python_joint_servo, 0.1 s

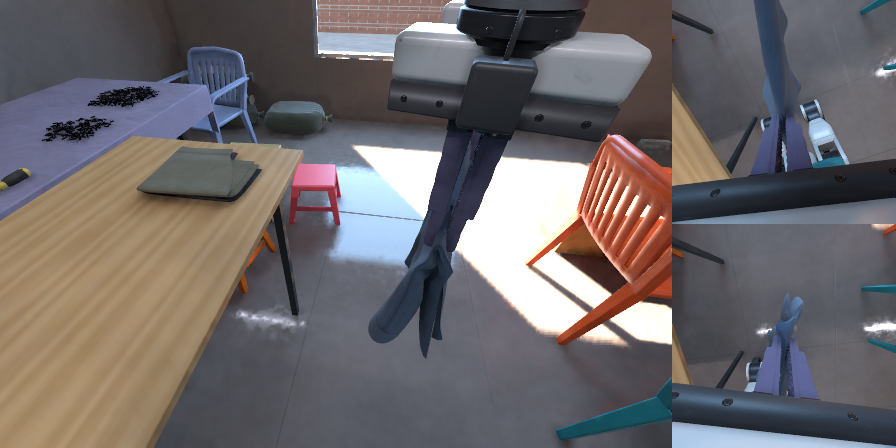R joints 125 4 -122 47 -47 96 48, 562 -91 311, 0 0 -100, -23 -97 0, 8. L joints 146 -1 -118 84 -29 79 51, 372 -47 311, 0 0 -100, -22 -98 0, 7. Torso joints 312. Base. Head 11 42. Camera 151 16 508, 73 14 -67, 19 -98 0
right.servo_j([2.177, 0.075, -2.123, 0.815, -0.814, 1.677, 0.836])
right.gripper.move(0.008)
left.servo_j([2.553, -0.026, -2.063, 1.458, -0.511, 1.381, 0.884])
left.gripper.move(0.007)
torso.move(0.312)
base.move(0.000, 0.000, 0.000)
head.move(0.196, 0.736)

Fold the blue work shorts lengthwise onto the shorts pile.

right.servo_j([2.176, 0.074, -2.122, 0.811, -0.815, 1.678, 0.833])
right.gripper.move(0.006)
left.servo_j([2.552, -0.026, -2.063, 1.456, -0.509, 1.384, 0.885])
left.gripper.move(0.004)
base.move(0.056, 0.000, 0.000)
